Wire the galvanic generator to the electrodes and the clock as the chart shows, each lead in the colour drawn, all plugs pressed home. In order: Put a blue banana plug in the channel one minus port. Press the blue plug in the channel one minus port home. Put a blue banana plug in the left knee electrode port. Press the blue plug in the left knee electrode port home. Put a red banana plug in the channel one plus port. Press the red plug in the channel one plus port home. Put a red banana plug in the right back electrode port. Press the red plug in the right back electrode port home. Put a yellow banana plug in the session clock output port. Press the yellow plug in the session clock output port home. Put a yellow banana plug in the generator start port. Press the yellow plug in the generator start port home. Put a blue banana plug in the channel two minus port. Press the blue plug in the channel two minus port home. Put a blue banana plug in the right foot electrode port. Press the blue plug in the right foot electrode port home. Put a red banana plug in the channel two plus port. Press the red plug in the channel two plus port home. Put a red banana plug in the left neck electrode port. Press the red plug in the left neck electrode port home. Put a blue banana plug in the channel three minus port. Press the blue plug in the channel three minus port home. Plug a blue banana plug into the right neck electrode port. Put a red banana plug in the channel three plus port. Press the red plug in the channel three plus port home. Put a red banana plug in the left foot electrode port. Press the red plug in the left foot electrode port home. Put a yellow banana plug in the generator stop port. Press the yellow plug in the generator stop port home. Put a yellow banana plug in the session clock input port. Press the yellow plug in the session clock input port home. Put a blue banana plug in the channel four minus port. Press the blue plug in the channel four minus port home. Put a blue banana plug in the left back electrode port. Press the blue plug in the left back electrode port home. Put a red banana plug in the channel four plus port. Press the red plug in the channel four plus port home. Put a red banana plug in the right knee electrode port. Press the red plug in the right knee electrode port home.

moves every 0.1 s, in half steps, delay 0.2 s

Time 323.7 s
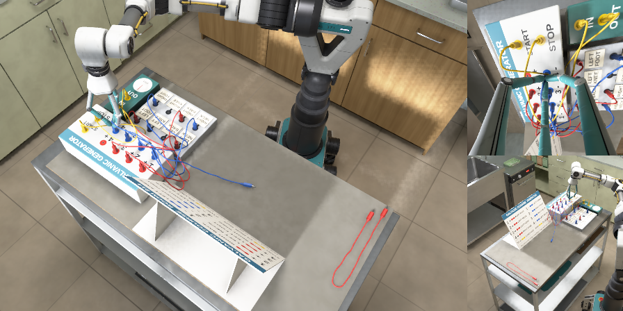C556 R406753450496599487597507523003t500492699i506503699m493504699e439706543

R501534503
R499542502
R500538500
R500534500
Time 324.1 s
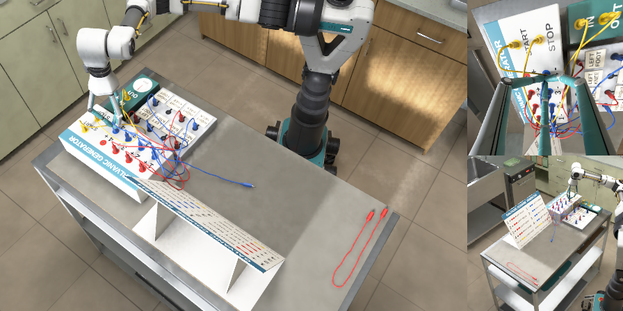C556 R406755450496599487597507523002t500492699i506503698m493503699e439706544

R498532499
hold
hold
R498520499t500507498i494497499m508497497
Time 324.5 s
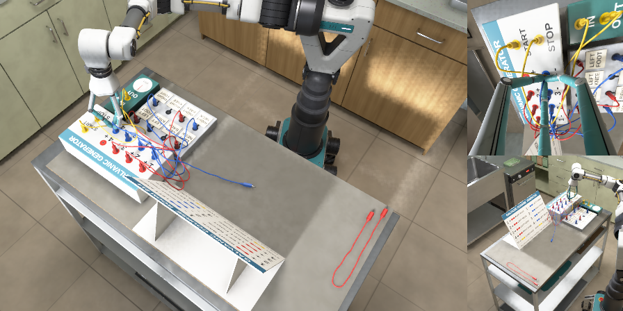C556 R406755450495599486597508523002t500491699i505502697m492503699e439707544

R498510499t500501499i500501501m502501499
R498504499t500494500i507505502m495505500
R500498500t500491500i510506502m493505501
R502496501t500491501i511506503m493505501
R504488501t500496501i510505503m496502501
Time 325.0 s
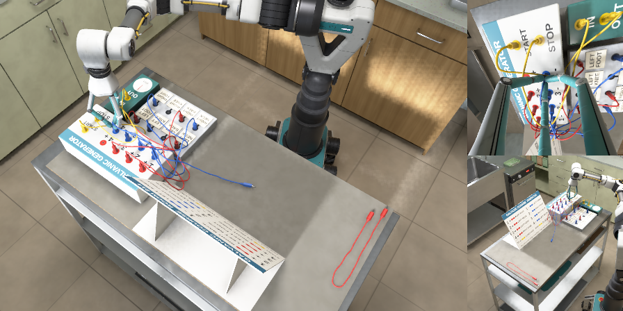C556 R406755450496599487597507523005t500490699i506504697m491505698e439706543

R506464502i502501501
R508440501t500501500i499499500
R511412500501506498500e504466480
R517394496500512496500e503456471
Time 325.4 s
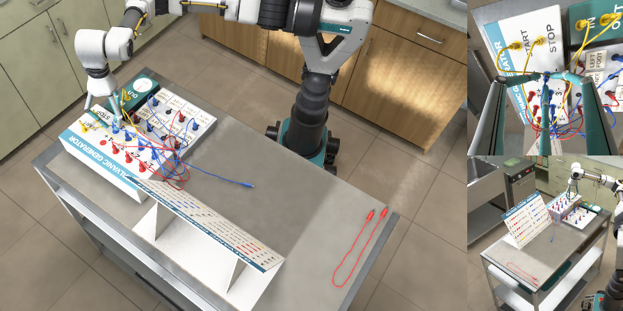C556 R405754450496599487597507523024t500482700i517510700m485509699e439706543

R539386488500524494500e506448468
R567396477501532492500
R598426466502538490500
R616458458501540487500
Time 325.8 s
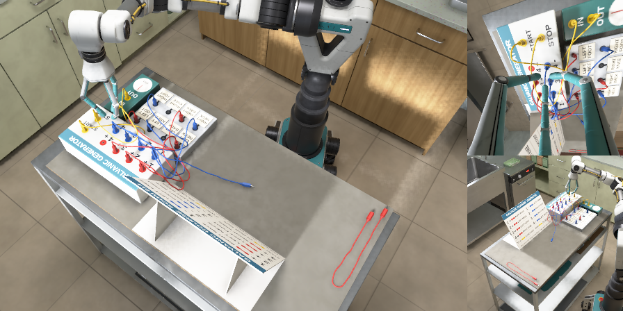C556 R408738449498599487599505516023t500483700i515509700m485509700e440700539

R628486454501540486500
R631498453501540486500e506476474
R631502451503542486500
R631502453503542486500
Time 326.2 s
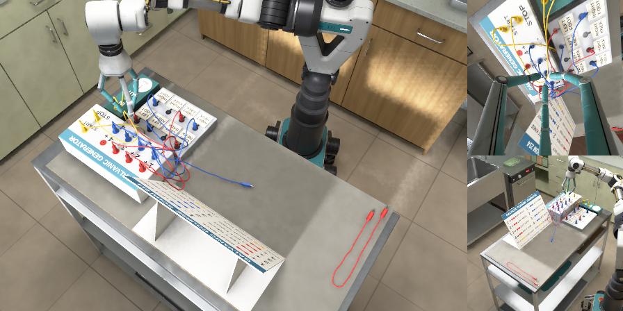C556 R429729441502599488599497490022t500483700i515509700m485509700e441693532

R631504453503542486500
R631506453503540486500
R631504453503540486500e515466457
R631504453503540486500
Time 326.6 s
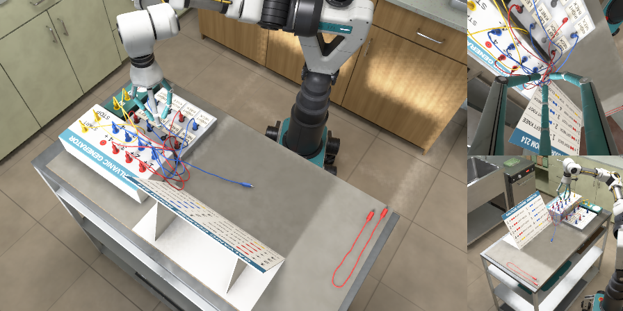C556 R449729433505599489594492468022t500483700i515509700m485509700e442689528

R631502453503542488500
R631504453505542487500
R631504453505542487500e528462440
R631508453505540487500
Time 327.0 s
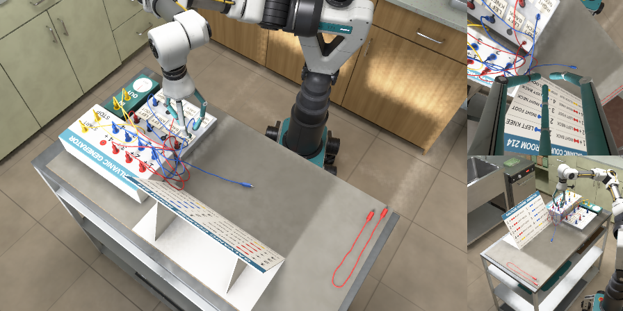C556 R472730425510599490583486446022t500483700i515509700m485509700e445682519

R628518454505540487500
R622536458505540487500e529484438
R600566465507540488500e521498448
R576594472507540488500e509514461
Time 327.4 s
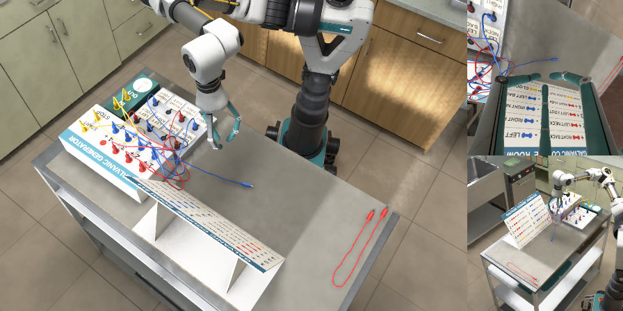C556 R495732416514599490566483426022t500483700i515509700m485509700e451675507

R545616485507540488500e494534476
R522630494507540488500e485544490
R506634500507540488500e481552493
R501630503509538488500e484550491
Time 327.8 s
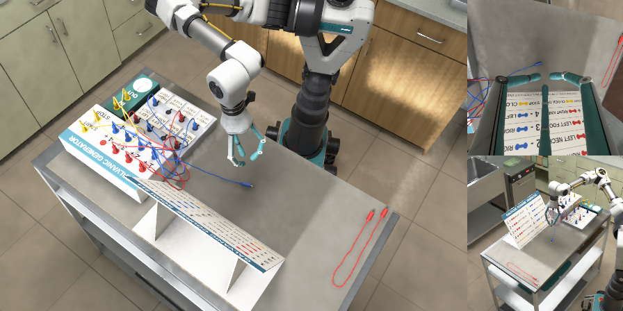C556 R509747410518598491544484412022t500483700i515509700m485509700e454675499

R501616503506532490500
R501598503505524493500
R501562503
hold
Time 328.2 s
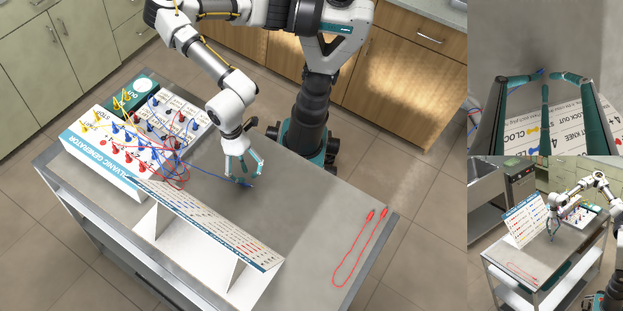C556 R510772410524597492520487403022t500483700i515509700m485509700e451685496

R504504501500502500500
hold
hold
hold
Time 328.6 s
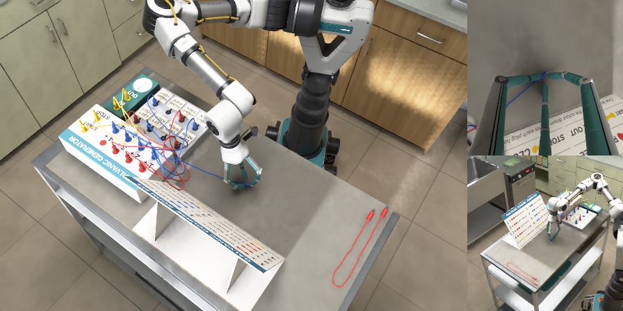C556 R510778410524597491516487402022t500483700i515509700m485509700e451687496

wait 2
R497510507500492500500
R495522513500486500500
R495526513500486500500
R500520506
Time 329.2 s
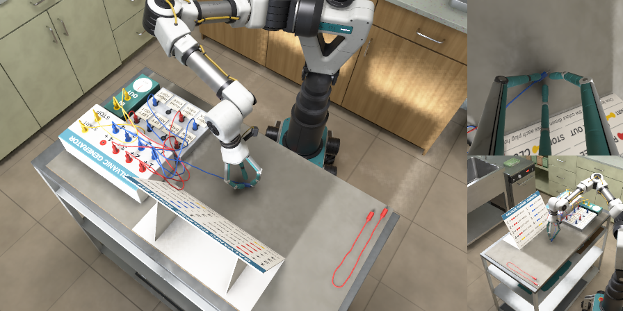C556 R510779411524597492518487402022t500483700i515509700m485509700e451688496

R506512500
R512506498
hold
hold
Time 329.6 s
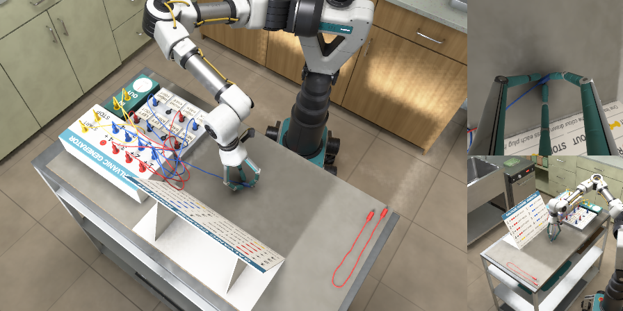C556 R509782412525597493523487403022t500483700i515508699m485509700e450689496

R504502501i500501501
Rt500503500i500501501m503498500
Rt500505500i500501500m505497500
Rt500505500
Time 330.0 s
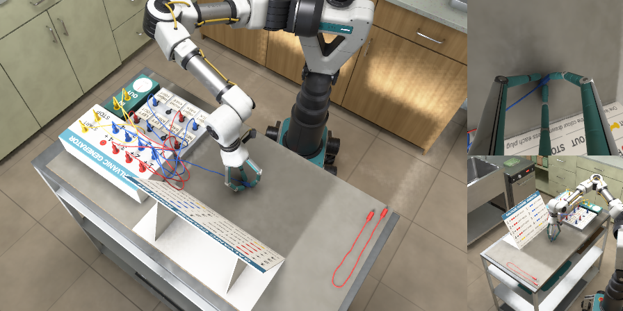C556 R510783411525597493523487403022t500483700i515508699m485509700e451689495

Rt500505500m505497500
Rt500505500i501501501m501500500
Rt500503499i497499500m505497498
hold
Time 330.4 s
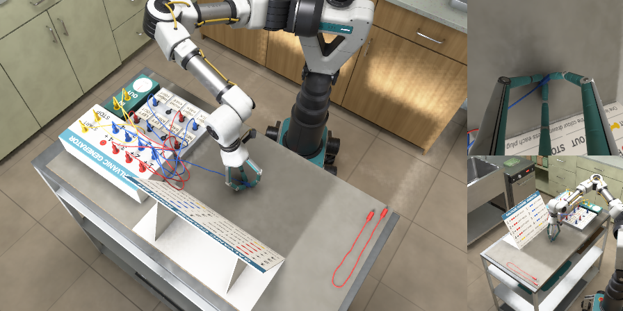C556 R510783411525597493523487403016t500488700i516508699m489507700e451689495

hold
Rm504497498
hold
hold
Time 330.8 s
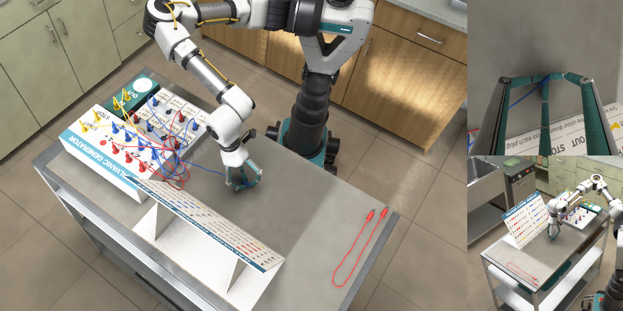C556 R510783411525597493523487403015t500488700i515508699m489507700e451689495

R504482501499498502500t500508497i490495497m511494496e501492503
R503462503497494501500t500513495i484492494m517490493e501484509
R503436503492482503500t500513495i483491494m518489493e500476515
R503420503488470504500t500513495i481490493m519488492
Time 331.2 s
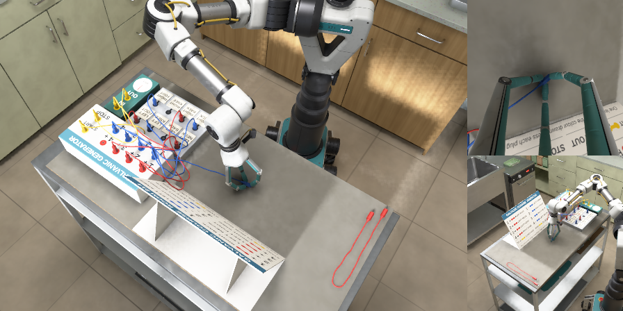C556 R510782411525597493523487404014t500489699i515508699m489507700e451689495

R503410503484460507500t500514495i480489492m520488491
R503408503483456506500t500515494i479489491m521487490
R503408503483456506500
R501408503484456507500e498480521
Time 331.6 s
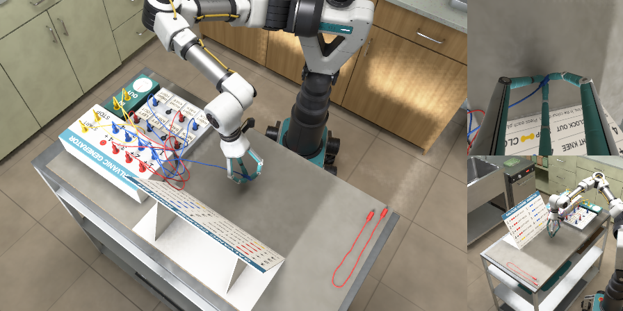C556 R510770412524597491537482409012t500491698i514508699m491506699e450685498

R495410507484456509500e497482523
R487410510484456509500t500514495i478488490e495484528
R476418518484456509500e489492539
R462424526484456509500
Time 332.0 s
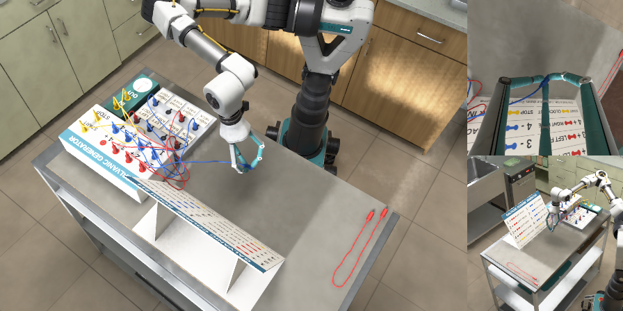C556 R510755412523596487561475425011t500491698i514508699m491506699e450681502

R450438534484458509500
R441452541483458510500
R433468544485458511500
R428478545485456511500
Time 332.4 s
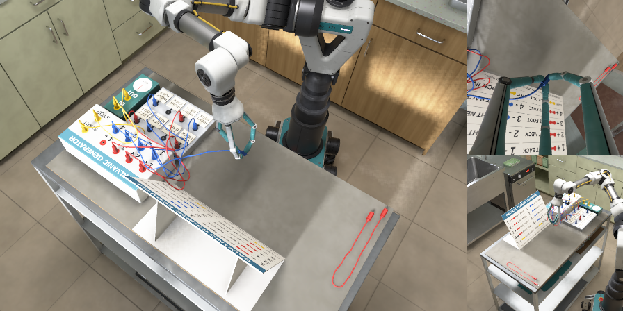C556 R502740416522596482581472449011t500491698i514508699m491506699e446682513

R426486546485456511500
R425490548484456513500e480542567
R427492548484458513500e483540571
R427492548486458514500
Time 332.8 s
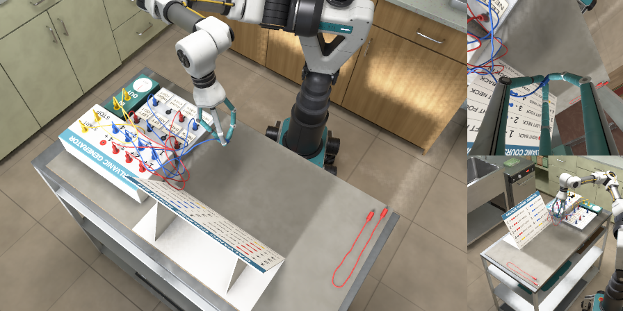C556 R491737422522595479592473472011t500491698i514508699m491506699e443687521

R428492547486458514500
R426492546485456516500
R426492546485456516500
R427492548485456516500
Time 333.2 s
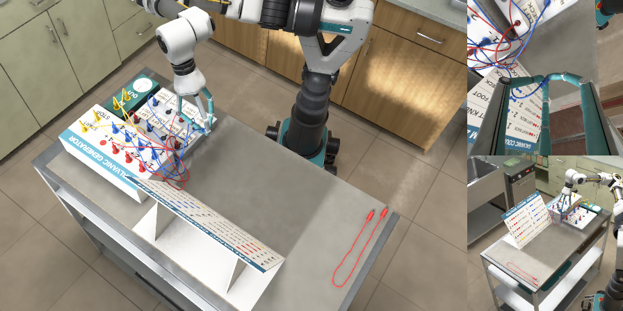C556 R477736430520595475598479499011t500491698i514508699m491506699e440694533

R427492548485458516500t500513496i477488490
R427494548485458516500
R427500548485458516500
R428510547485458516500
